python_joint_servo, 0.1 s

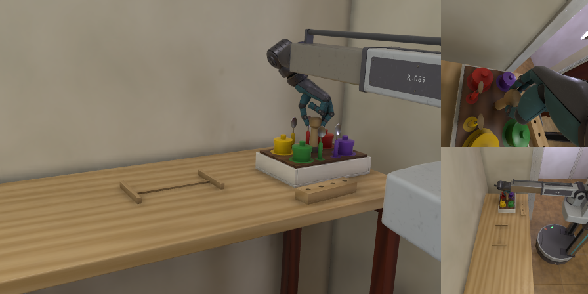R joints -7 90 276 -33 -108 117, 768 -14 156, 1 0 -100, -43 -90 0, 30, tips 13 24 122, 24 69 123, 6 69 123, -8 29 64, -17 31 56. Torso joints 713. Base. Camera -520 707 464, 92 -30 -26, -31 -95 2
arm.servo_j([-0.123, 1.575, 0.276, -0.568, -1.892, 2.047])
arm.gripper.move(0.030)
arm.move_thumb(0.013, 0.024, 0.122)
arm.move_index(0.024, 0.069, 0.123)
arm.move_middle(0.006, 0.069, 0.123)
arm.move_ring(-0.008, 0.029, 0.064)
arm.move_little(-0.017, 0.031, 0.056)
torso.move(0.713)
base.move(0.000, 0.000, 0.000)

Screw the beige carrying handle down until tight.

arm.servo_j([-0.111, 1.576, 0.293, -0.520, -1.972, 2.166])
arm.gripper.move(0.015)
arm.move_thumb(0.019, 0.057, 0.108)
arm.move_index(0.021, 0.050, 0.118)
arm.move_middle(0.006, 0.052, 0.116)
arm.move_ring(-0.009, 0.029, 0.064)
arm.move_little(-0.017, 0.031, 0.057)
